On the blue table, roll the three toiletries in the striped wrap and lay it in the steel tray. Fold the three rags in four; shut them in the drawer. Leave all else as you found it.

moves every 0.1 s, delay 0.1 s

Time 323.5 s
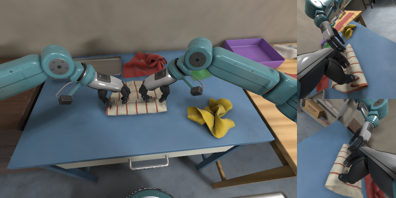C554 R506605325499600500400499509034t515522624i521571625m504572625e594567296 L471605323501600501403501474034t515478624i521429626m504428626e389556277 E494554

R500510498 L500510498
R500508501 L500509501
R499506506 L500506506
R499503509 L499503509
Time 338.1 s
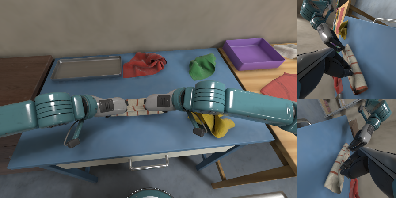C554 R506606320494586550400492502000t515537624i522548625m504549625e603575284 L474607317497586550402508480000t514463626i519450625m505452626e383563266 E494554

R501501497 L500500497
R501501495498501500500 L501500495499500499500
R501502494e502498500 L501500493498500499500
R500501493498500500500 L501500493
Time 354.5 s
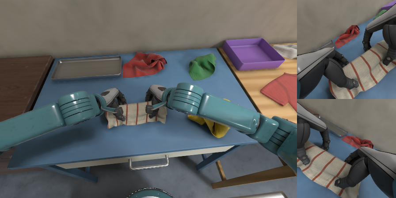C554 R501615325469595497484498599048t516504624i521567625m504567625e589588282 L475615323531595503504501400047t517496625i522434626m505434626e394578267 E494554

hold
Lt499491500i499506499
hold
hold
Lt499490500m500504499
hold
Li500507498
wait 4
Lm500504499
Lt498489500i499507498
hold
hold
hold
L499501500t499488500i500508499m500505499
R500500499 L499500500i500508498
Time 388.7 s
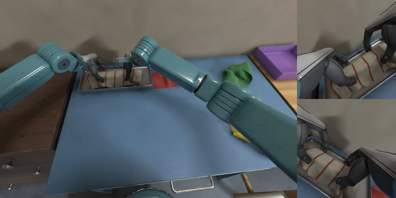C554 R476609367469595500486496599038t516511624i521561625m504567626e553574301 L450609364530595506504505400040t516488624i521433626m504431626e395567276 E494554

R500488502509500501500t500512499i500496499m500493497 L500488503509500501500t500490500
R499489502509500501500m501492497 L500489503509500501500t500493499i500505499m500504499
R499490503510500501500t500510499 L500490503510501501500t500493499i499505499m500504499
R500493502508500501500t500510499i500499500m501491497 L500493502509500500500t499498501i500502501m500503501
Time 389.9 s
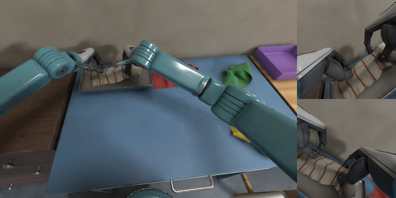C554 R475603370467593518487476596026t517518625i521552623m504566628e557576300 L449602367528593524504524403004t515467624i521449626m504446626e392569273 E494554

L500499499t500502500i500490500m500492500
R500501500499500500500 L499498498499500500500t500509500i500482501m500486499
R500503499498500500500t499511499i500499500m500487496 L498497498498500501500t500514500i500481500m500486499
R500503499498500500500 L497496498497500501500t500517500i500481500m500481500
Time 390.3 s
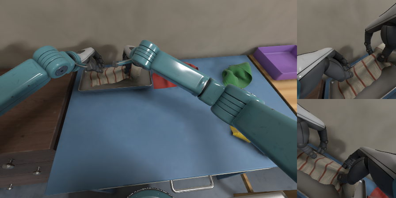C554 R475603370467593517487477596024t517519624i521551623m504566628e557576300 L449602366528593524504523403017t515470624i521437626m504438625e392569273 E494554

R500504499497500499500i500499500 L497496497497500501500t500518500i500482500m500482501
R500504500497500499500t499512498i500498500m501486495 L498495497497500500500t500518500i500483500m500480501
R500504500498500500500t500508498i500497499m501492497 L498496497497500500500t500512500
R500503500498499500500t500505499i500496499m500496499 L498496497497499501500
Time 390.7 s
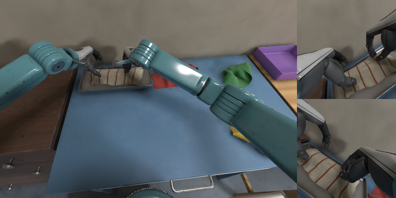C554 R475605370468594514486481597006t516530623i521549624m504553624e556576300 L448600365528594520504519402061t515491625i521415626m504415626e391567273 E494554

R500503499497499500500t499499501i500502502m500500501 L497496497497499501500
R500502500t499500502m500499502
Rt499502501
Rt500505500
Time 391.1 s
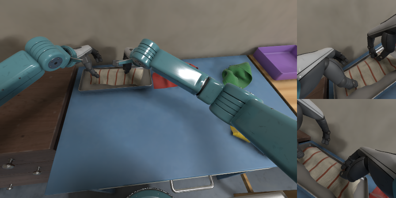C554 R475606369468594511486484598005t515531624i521551625m504551625e556575300 L447599364527595517504516401068t515495624i521412626m504412626e391565274 E494554

Rt500506500
Rt500503500i500505500m500507499 Lt500498500i500501500m500502500
R500499500500497499500t500495501i500513500m500513500 L500500499500503501500t500492500i500506500m500508500
R501497499501494498500t500488500i500516500m500514499 L499499499501507502500t500488500i500510500m500512500
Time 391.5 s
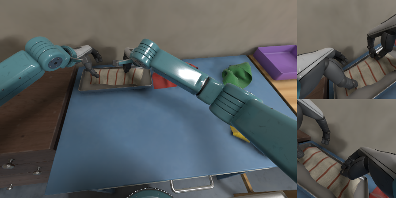C554 R475606369468594511485484598002t515536624i521553625m504554625e555575300 L447599364527595517504516401066t515494625i521413626m504413626e391565274 E494554

R502496499502490496500t500487500i500516500m500515500 L497499499501511504500t500489500i500511500m500512500
R502495498502487495500 L497499498501515505500t500490500i500511500m500506500
R502494498502486495500 L497499498501517506500t500497500i500506500m500506500
R502494497502486495500 L497498498501517506500t500497500i500504500
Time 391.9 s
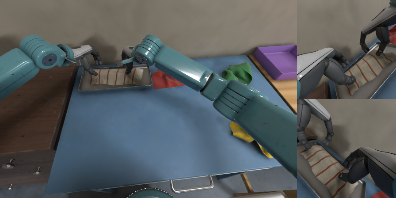C554 R476604369472596508469483594032t515523624i521571625m504571625e558573301 L446599363523596514485517403040t515481625i521427626m504425626e389563273 E494554

R502494497502485495500 L497499497501517506500t500500499i500502499m500502499
R501493498502485495500 L497499498501517506500t500492499i500506499m500503499
R502494498502486495500 L497499498501517505500t499500500i500501500m500501500
R502494497503486495500 L498499498501517505500t500495500i500503500m500502500
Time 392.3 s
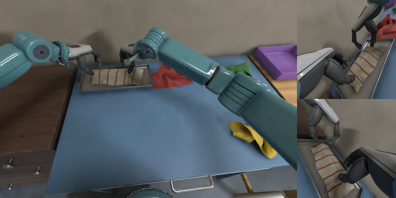C554 R477601367478597506449483584034t515522624i521571625m504572625e560569303 L444598362518598510460516410031t515477624i521431625m504429625e388560274 E494554

R502495497502485495500 L497499497501517506500t500501500i500497500m500499500
R501495497502485495500 L498499497501517506500t500501500
R502497497502485495500 L498501498500516505500
R502501496501484496500 L498503499500515504500
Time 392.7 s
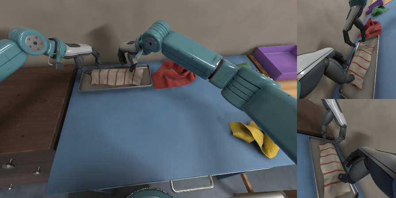C554 R478599366484599505430485570034t515522624i521571625m504572625e561566305 L443598361512599508438513423033t515477624i521429625m504429625e389559275 E494554

R503503496500483497500 L498504499500515503500
R503503495500482497500 L498505498499515503500
R503503494501482497500 L498505498499515503500
R503504494501482497500 L499505499500514502500
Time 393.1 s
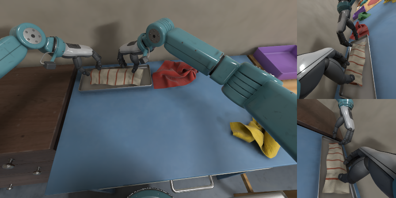C554 R479600364488599502414488550034t515522624i521571625m504572625e561564306 L442600360509600505422510438034t515478624i521429625m504429625e392559278 E494554

R503504495500482497500 L499505499500514502500
R503504495500483497500 L498505499499514503500
R503504495501483496500 L498504499499515503500
R503504495501482496500 L499504499499515503500
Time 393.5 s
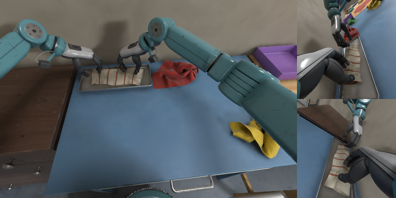C554 R481602361492600500404492527034t515522624i521571625m504572625e559562306 L442602359506600502410507456034t515478624i521429625m504429625e397559282 E494554

R503504495500482497500 L499505498500515503500
R503504494500483497500 L499505499500514503500
R502503495501486497500 L499504499499511502500
R501502497501490498500 L499503499499508501500
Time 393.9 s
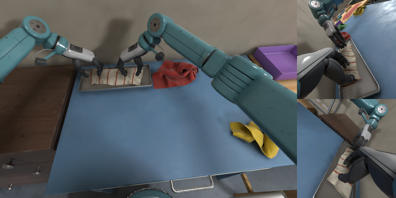C554 R482604359496600500400496501034t515522624i521571625m504572625e553560307 L441604359503600501403503476034t515478624i521429625m504429625e402557286 E494554

R501502499500494499500 L499502499500505501500
hold
hold
hold
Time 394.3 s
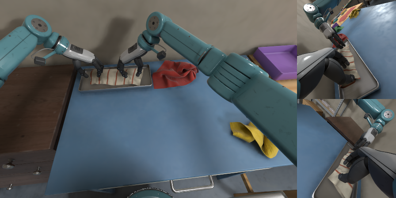C554 R483604359498600500400498494034t515522624i521571625m504572625e550558307 L441604359502600501402502482034t515478624i521429625m504429625e405557288 E494554

hold
hold
hold
R501501500
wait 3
R499503500500502499500 L501503501500503500500
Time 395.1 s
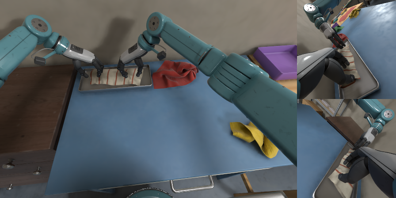C554 R483604359498600500400498494034t515522624i521571625m504572625e550558307 L441604359502600501402502482034t515478624i521429625m504429625e405556288 E494554

R499506499500504499500 L502507502500506500500
R499511498500506500500 L504511503500509500500
R500514497500508500500e511509498 L504513503499511501500
R499514497500508499500e509507498 L504514503499511501500
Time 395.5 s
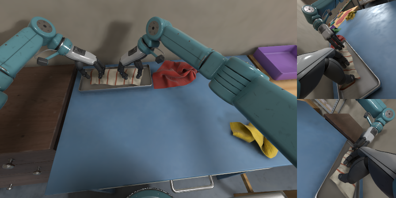C554 R482608358498600500400498501034t515522624i521571625m504572625e552560307 L442608359502600500400502492034t515478624i521429625m504429625e410556290 E494554

R499512498500506499500 L504512501500509501500
R499510498500503500500 L502510500500505500500
R499508500 L500508500500502500500
R500506500 L500507501
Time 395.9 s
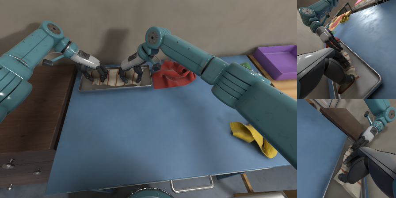C554 R482613357499600500400499508034t515522624i521571625m504572625e554563306 L443613360502600499400502503034t515478624i521429625m504429625e423553296 E494554

R500506500 L500508500e514497504
R500506500 L500509500e504501500
R500505501 L499509499m500497502e492508497
R499503501 Le490508496
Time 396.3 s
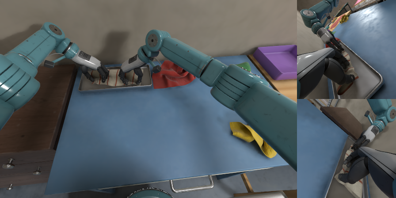C554 R482615357499600500400499508034t515522624i521571625m504572625e554564306 L443613360502600500400502503032t515478624i521429625m504432623e427551297 E494554

Lm500495504e495505497
Lm500494504e499503498
Rm500500501
Lm499493504
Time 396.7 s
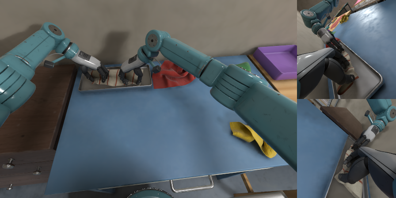C554 R482615358499600500400499508034t515522624i521571625m504571625e553565306 L443613360503600501400503503033t515478624i521429625m504431623e425553297 E494554

Lm499493505
Rt500501500i500499500m499498500 Lt500499500
Rt500505500i500495500m500494500 L499508499t500495500i500504500m500501502
R499503501 L500506499m500503501
R498503501i500495500m500494500 L500505499t500496500i500504500m500503501
